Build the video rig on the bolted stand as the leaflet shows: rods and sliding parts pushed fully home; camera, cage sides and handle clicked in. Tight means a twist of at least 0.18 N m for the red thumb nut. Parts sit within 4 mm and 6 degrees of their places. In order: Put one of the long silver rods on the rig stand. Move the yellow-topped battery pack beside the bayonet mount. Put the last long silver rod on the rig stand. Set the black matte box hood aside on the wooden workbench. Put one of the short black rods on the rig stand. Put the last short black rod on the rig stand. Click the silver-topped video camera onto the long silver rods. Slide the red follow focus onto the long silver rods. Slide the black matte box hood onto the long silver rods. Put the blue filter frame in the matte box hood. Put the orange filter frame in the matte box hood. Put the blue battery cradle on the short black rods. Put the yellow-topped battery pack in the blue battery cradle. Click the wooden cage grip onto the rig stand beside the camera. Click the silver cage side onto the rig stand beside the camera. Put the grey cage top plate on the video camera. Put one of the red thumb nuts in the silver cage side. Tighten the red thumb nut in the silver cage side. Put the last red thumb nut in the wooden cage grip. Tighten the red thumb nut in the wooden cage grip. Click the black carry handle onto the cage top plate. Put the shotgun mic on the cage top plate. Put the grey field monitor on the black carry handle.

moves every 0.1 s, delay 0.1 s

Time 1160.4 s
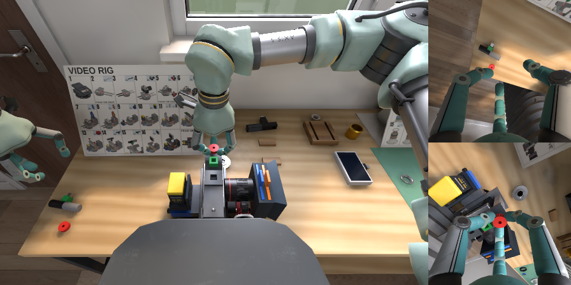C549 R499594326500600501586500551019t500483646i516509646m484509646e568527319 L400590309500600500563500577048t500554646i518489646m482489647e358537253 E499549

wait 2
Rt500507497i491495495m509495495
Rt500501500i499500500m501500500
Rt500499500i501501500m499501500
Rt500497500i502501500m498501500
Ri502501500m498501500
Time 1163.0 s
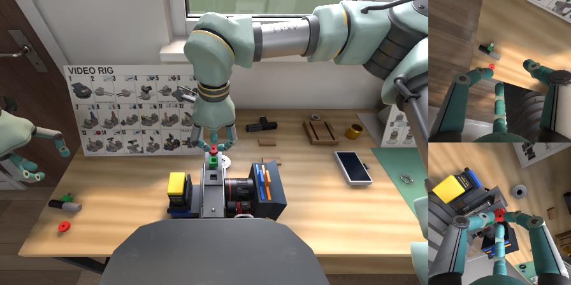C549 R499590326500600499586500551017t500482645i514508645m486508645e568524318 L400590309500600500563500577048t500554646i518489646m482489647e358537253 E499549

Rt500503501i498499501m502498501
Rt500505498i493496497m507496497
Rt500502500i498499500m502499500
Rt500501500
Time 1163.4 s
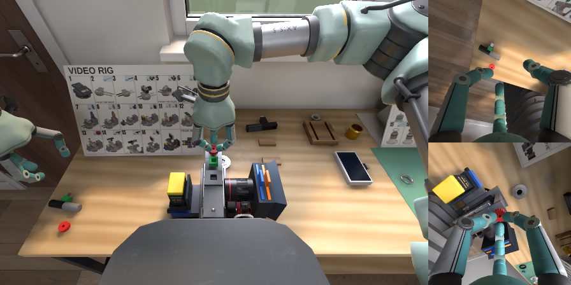C549 R499590326500600499586500551011t500486647i511507646m489507646e568524318 L400590309500600500563500577048t500554646i518489646m482489647e358537253 E499549

hold
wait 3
R501501499
R501505499
R501507499500512500500
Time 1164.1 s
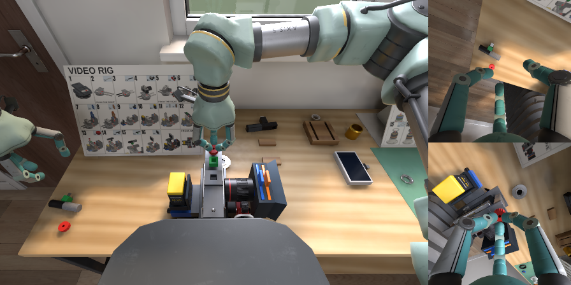C549 R499590326500600499586500551009t500487647i511506647m489506647e568524318 L400590309500600500563500577048t500554646i518489646m482489647e358537253 E499549

R501504499501532500500
R502503498500551500500
R502503498500560500500i501501500
R501503499500564500500
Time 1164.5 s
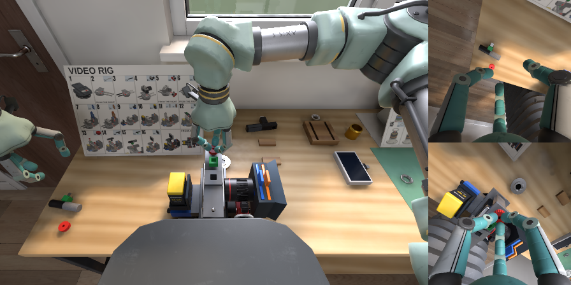C549 R499591326500600500599500514009t500487647i511505646m489507646e569526319 L400590309500600500563500577048t500554646i518489646m482489647e357537253 E499549

R501502499500564500500
R501502499500565500500i501502501
R501502499500564500500i501502501m498499501
R502502500500565500500i501503501e500519503
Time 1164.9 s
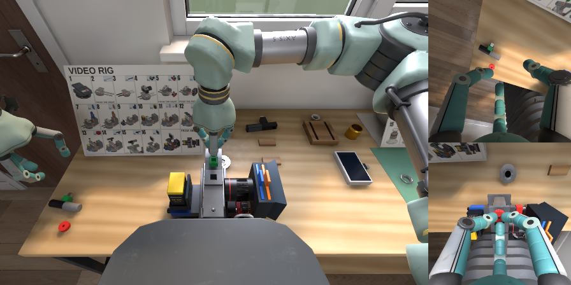C549 R499591326500600500581500441009t500487647i511505646m490507646e569530319 L400590309500600500563500577048t500554646i518489646m482489647e358537253 E499549

R502502500500565500500 Le501496501
R502502500500565500500
R502502499500564499500
R502502499500564499500i501502502
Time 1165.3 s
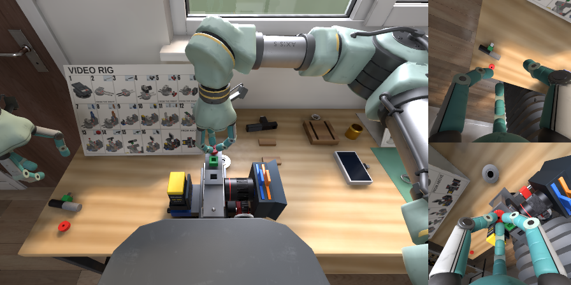C549 R499591326499600500516500401010t500487647i511507646m489507646e569536320 L400590309500600500563500577048t500554646i518489646m482489647e358536253 E499549

R501502499500565499500i501501501m499498501
R502502500500565499500i500499500
R502502500500565499500
R502503500500564499500e495522502
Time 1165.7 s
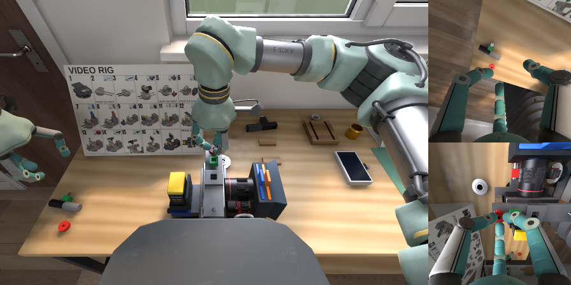C549 R499591326500600500443500418011t500487647i512508647m489508647e569540321 L400590309500600500563500577048t500554646i518489646m482489647e358535253 E499549

R502503499500564499500m499497500
R502503499500565499500
R503502499500565499500
R503502498500553500500
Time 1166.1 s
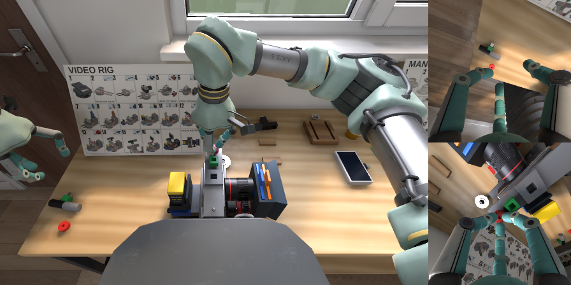C549 R499591326500600500402500481011t500487647i512507647m489507646e568547321 L400590309500600500563500577048t500554646i518489646m482489647e358535253 E499549

R503502498500532500500i499499499m498496501
R503502498499514500500
hold
hold
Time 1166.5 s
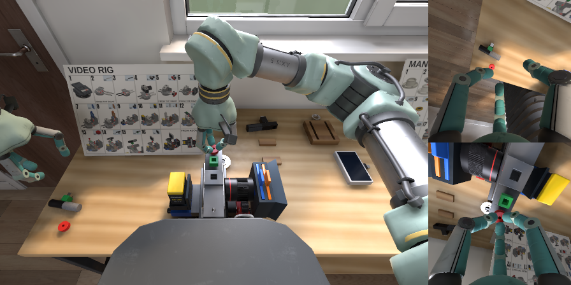C549 R499591326499600501402499519011t500487647i512508647m489507647e567550321 L400590309500600500563500577048t500554646i518489646m482489647e358535253 E499549

Rm497496500
hold
R502501498i499498499
R502497498
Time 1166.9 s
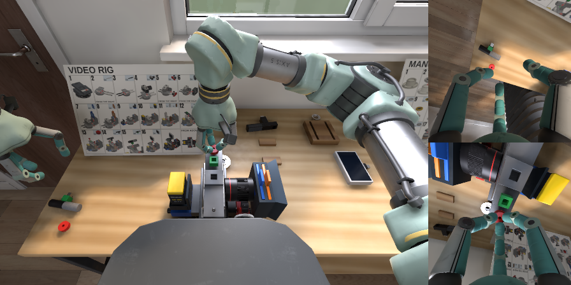C549 R499591326499600500402499519011t500487647i512507647m489507646e567551321 L400590309500600500563500577048t500554646i518489646m482489647e358535253 E499549

R503496499500489499500i499498500
R502496499500469500500i499500500
R501497499500450500500i500501500m501502500
R501498498500441500500i500501500m502503500
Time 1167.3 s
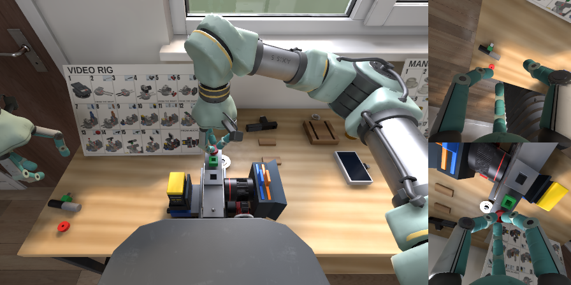C549 R499590326500600500400500498010t500487647i511506646m486504647e567549321 L400590309500600500563500577048t500554646i518489646m482489647e358535253 E499549

R501498499500438500500
R501499499500438500500e503486499
R501499499500438500500
R501499499500438501500
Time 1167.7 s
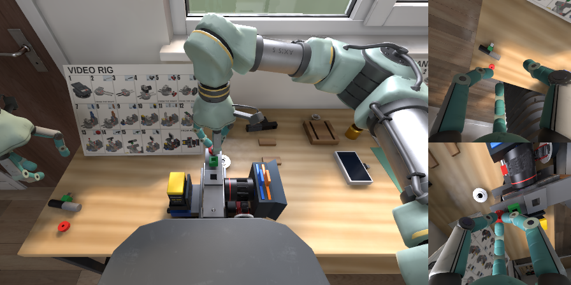C549 R499590326500600500428500431010t500487647i511507646m488506647e568542321 L400590309500600500563500577048t500554646i518489646m482489647e358535253 E499549

R501498499500438501500
R501498499500438501500
R501498499500438500500
R501499499500437500500
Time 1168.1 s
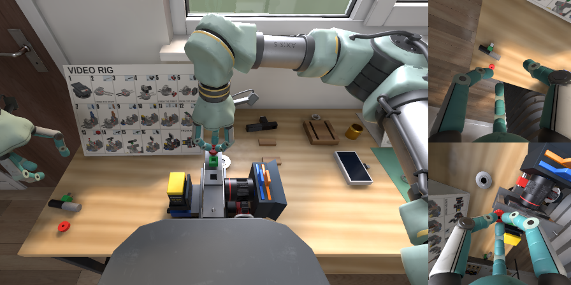C549 R499590326500600500495500400010t500487647i511507646m488507647e569537320 L400590309500600500563500577048t500554646i518489646m482489647e358535253 E499549

R501499499500437500500
R501499499500438501500
R501499499500438501500e500490498
R501499499500438501500
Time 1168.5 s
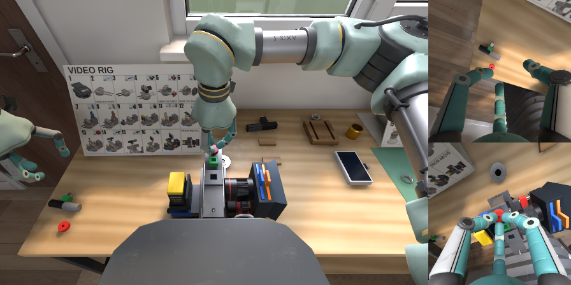C549 R499590326500600500565500424010t500487647i511507646m488507647e569531319 L400590309500600500563500577048t500554646i518489646m482489647e358535253 E499549

R501499499500438500500
R501498499501438500500
R501498499500437500500
R501499498500437500500
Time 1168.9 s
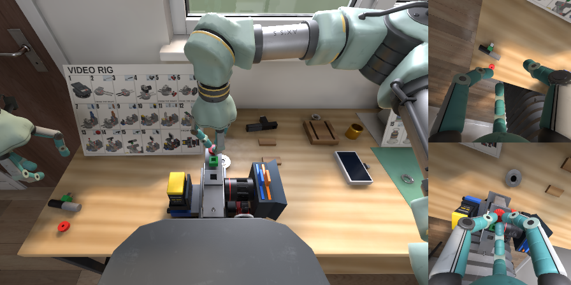C549 R499590326500600500599500489010t500487647i511507646m488507647e569527318 L400590309500600500563500577048t500554646i518489646m482489647e358535253 E499549

R501501499500449501500
R501505499500469501500
R501506499500500500500
R501504499500531500500e498514504
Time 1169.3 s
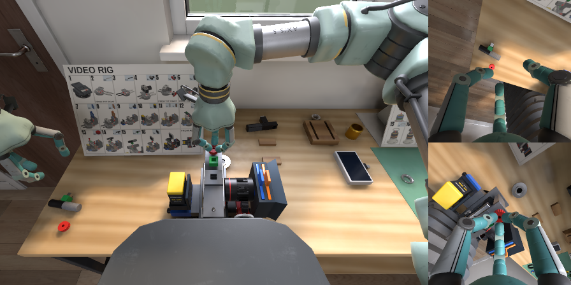C549 R499591326500600500591500542010t500487647i511506646m488507647e569524318 L400590309500600500563500577048t500554646i518489646m482489647e358535253 E499549

R501503498500553500500m501500500
R501502498500564500500
R502502498500567500500i501502502
R501502499499568500500
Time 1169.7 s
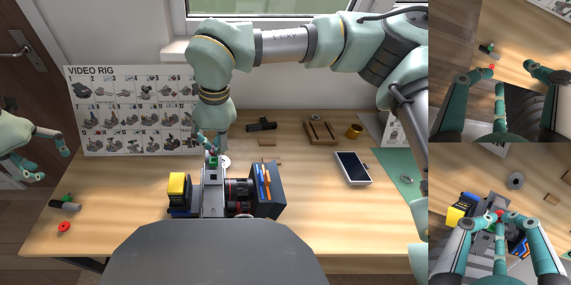C549 R499592326500600500599500484009t500487647i511505645m488507647e569528319 L400590309500600500563500577048t500554646i518489646m482489647e358536253 E499549

R501502499499568500500m501498499
R501502499500568500500i502503502
R501503499500568500500
R501502499500569500500
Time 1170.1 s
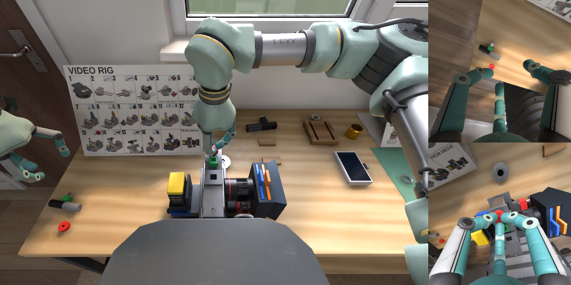C549 R499591326500600500557500418010t500487647i510505646m488508647e569532320 L400590309500600500563500577048t500554646i518489646m482489647e358536253 E499549

R501502499500569500500i503504503e499522503
R501502499500569500500m502497499
R501502499500568500500i504504503
R502503499500568500500
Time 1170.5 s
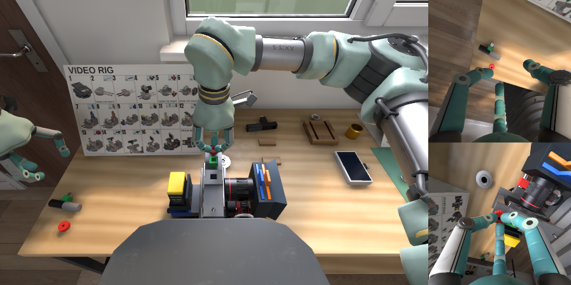C549 R499591326500600500479500402010t500487647i510506646m488508647e569538321 L400590309500600500563500577048t500554646i518489646m482489647e358535253 E499549

R502503499500568500500m503496498
R502503499500568500500i505504503
R502503499500569500500
R502503499500569499500i506504503m503495498
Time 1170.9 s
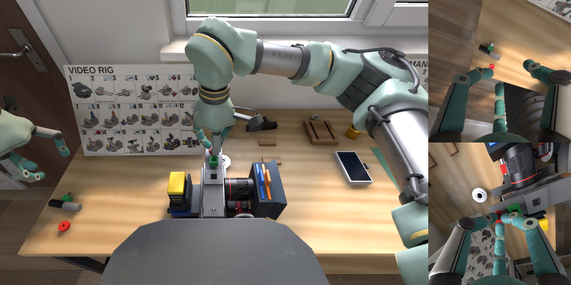C549 R499591326500600500415500447010t500487647i510506646m488508647e568544321 L400590309500600500563500577048t500554646i518489646m482489647e358535253 E499549

R502503499500569499500e492523501
R502503499500568499500i506504503m504495498
R502503499500556500500
R502503498500535500500m504495497
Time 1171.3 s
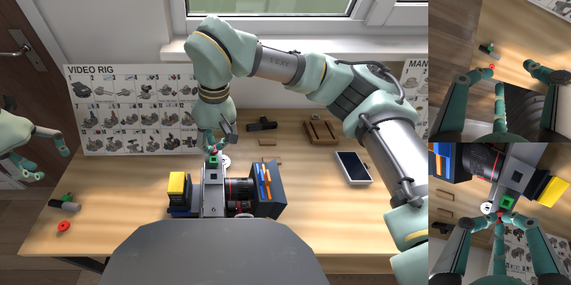C549 R499591326500600500403500525010t500487647i511506646m488507647e567550321 L400590309500600500563500577048t500554646i518489646m482489647e358535253 E499549

R502503498
Ri505504503
Rm504496497
hold
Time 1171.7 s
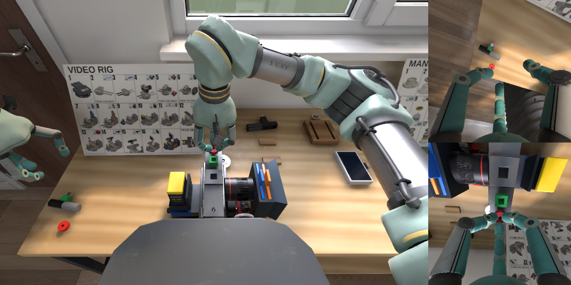C549 R499591326500600500410499544010t500487647i511507646m488506647e566553321 L400590309500600500563500577048t500554646i518489646m482489647e358535253 E499549

R502501498m505496497
R502498498
R501496498500489499500
R501497498500468500500m503498498
R500497499500448500500i504502502m498502501
R501498499500438500500i498498499m497503502
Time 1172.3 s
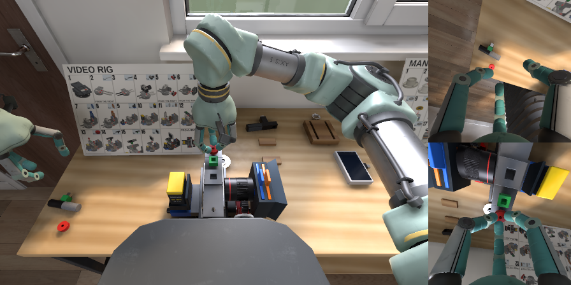C549 R499590326500600500403500523010t500487647i515510649m492503644e566551321 L400590309500600500563500577048t500554646i518489646m482489647e358535253 E499549

R501498499500435500500i496497498
R502499499500435500500
R501499499500434500500m499501501e504486499
R501498499500434501500i499499499
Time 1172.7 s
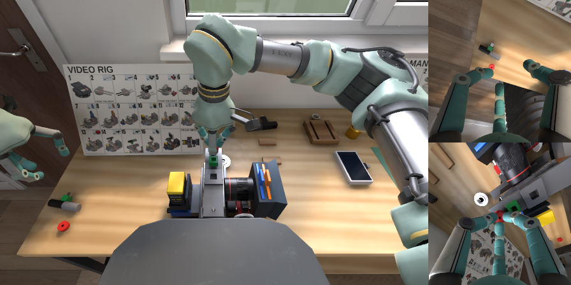C549 R499590326500600500415500448010t500487647i512508647m489506646e568544321 L400590309500600500563500577048t500554646i518489646m482489647e358535253 E499549

R501499498500434500500
R501499499500434500500
R501499499500434500500
R501498499500434501500
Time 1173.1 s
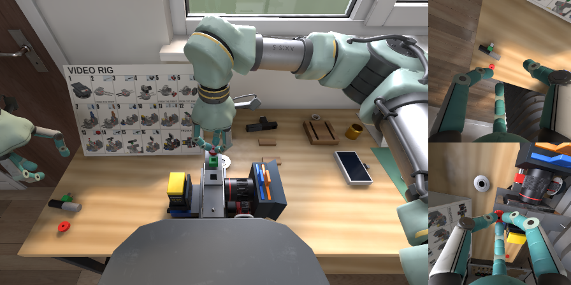C549 R499591326500600500479500402010t500487647i511507647m489506647e569539320 L400590309500600500563500577048t500554646i518489646m482489647e358535253 E499549

R501499499500434501500
R501499499500434500500
R501498499500434500500
R501498499500435500500e500489498
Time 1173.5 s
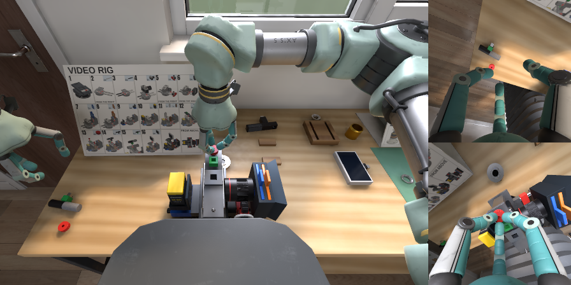C549 R499591326500600500555500417010t500487647i511507647m489506647e569533320 L400590309500600500563500577048t500554646i518489646m482489647e358535253 E499549

R501499499500435501500
R501499499500434501500
R501499499500434500500
R501498499500434500500
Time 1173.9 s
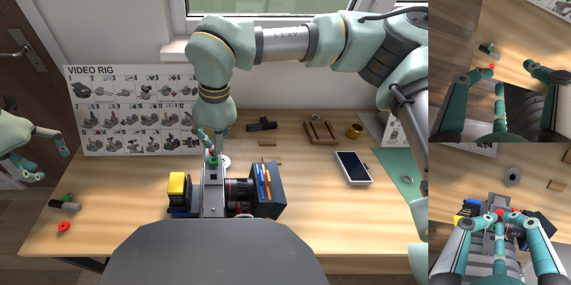C549 R499590326500600500598500481010t500487647i511507647m489506647e569528319 L400590309500600500563500577048t500554646i518489646m482489647e358535253 E499549

R501501499500446500500
R501504499500467500500
R501506499500498500500
R501504499500530500500
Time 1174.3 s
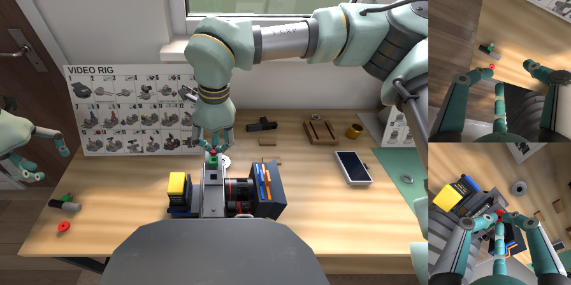C549 R499591326500600500593500538010t500487647i511507646m488506647e569525318 L400590309500600500563500577048t500554646i518489646m482489647e358535253 E499549

R501504499500553500500
R501503498500565500500e501518504
R501503498500568500500
R501503498500568500500m501499499
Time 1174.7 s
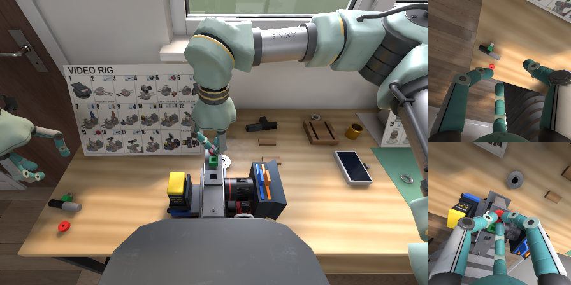C549 R499591326500600500598500479010t500487647i511506646m488507647e569528319 L400590309500600500563500577048t500554646i518489646m482489647e358535253 E499549

R501503499500568500500i501501502
R501503499500568500500
R501503499500569500500m501498499
R501503499500569500500i501502502m502498499
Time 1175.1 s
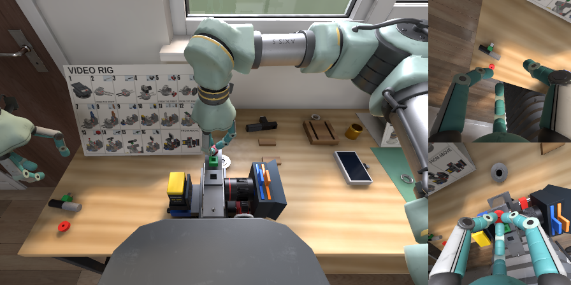C549 R499591326500600500553500415010t500487647i510505646m488508647e569532320 L400590309500600500563500577048t500554646i518489646m482489647e358535253 E499549

R501503499500568500500i502502502e500522503
R501503499500568500500
R501503499500568500500i503503503m503497499
R501503500500569500500
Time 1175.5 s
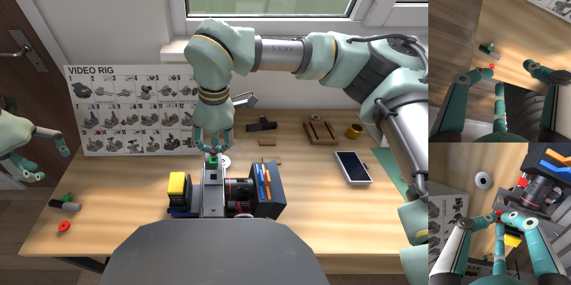C549 R499592326500600500475500403010t500487647i510505646m487508647e569538321 L400590309500600500563500577048t500554646i518489646m482489647e358536253 E499549

R502503500500569500500
R502503500500569500500m504497498
R502503500501568500500i504503503m504496498e496524502
R502504499500568500500i504503502
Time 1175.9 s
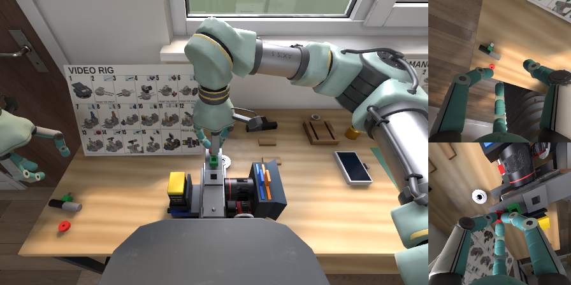C549 R499591326500600500412500452010t500487647i510506646m487508648e568544321 L400590309500600500563500577048t500554646i518489646m482489647e358535253 E499549

R502504499500568499500i504503502m504495497
R502504499500569499500i504503502
R502504499500557499500i504503502m505495497
R503503499500535500500
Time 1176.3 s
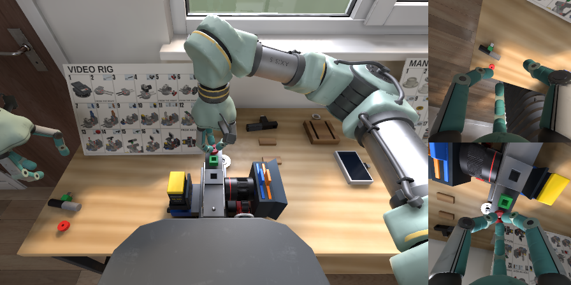C549 R499591326500600500404500529011t500487647i511506646m488508647e566550321 L400589309500600500563500577048t500554646i518489646m482489647e358535253 E499549

Ri504503503
Rm505495497
R502503498500502499500
hold
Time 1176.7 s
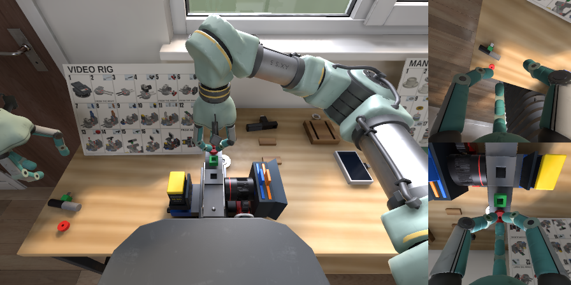C549 R499591326499600500412499548011t500487647i512507647m488507647e566553321 L400589309500600500563500577048t500554646i518489646m482489647e358535253 E499549

Rm505494497
R502502498
R502498498
R502496498500489499500m505494496
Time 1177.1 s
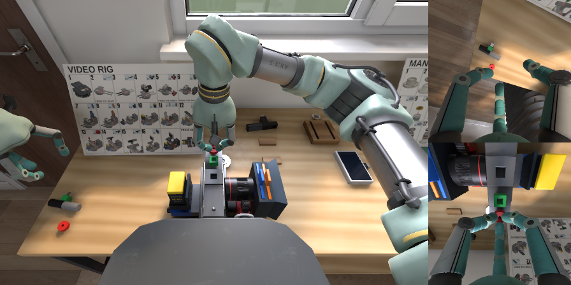C549 R499591326500600500412500548011t500487647i512507647m488507647e566552321 L400589309500600500563500577048t500554646i518489646m482489647e358535253 E499549

R502497498500467500500m504495497
R501498499500448500500m498502501
R501498498500438500500i499499499m497504503
R501498499500435500500i497498498m497504502e502485500
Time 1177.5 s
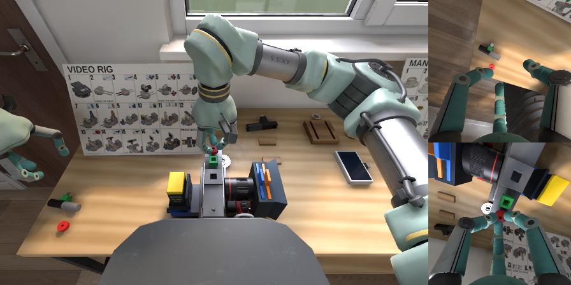C549 R499590326500600500400500509010t500487647i514509649m491503645e567549321 L400589309500600500563500577048t500554646i518489646m482489647e358535253 E499549

R501498499500433500500
R501499499500433501500
R501500499500433501500i499499499
R501499499500434500500
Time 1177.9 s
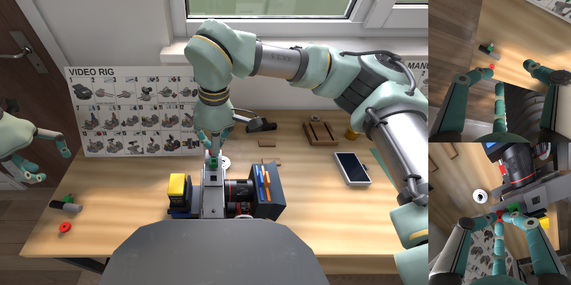C549 R499592326500600500425500434010t500487647i512507647m489506646e568545321 L400591309500600500563500577048t500554646i518489646m482489647e358536253 E499549

R501498499500434500500
R501498499500434500500
R501499499500433500500
R501499499500433501500e499488498
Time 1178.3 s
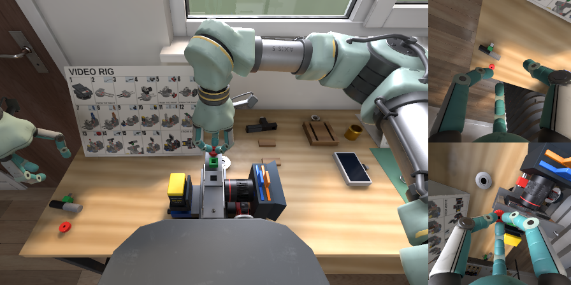C549 R499592326500600500495500400009t500487647i511507647m489506646e569538320 L400591309500600500563500577048t500554646i518489646m482489647e358536253 E499549

R501499499500433501500
R501499499500434501500
R501498499500434500500
R501498499500433500500
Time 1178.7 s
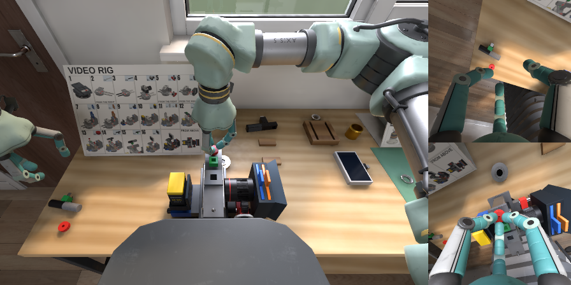C549 R499591326500600500569500428009t500487647i511507646m489506646e569532319 L400590309500600500563500577048t500554646i518489646m482489647e358536253 E499549

R501498499500433500500
R501499499500433500500
R501499499500434501500
R501501499500446501500
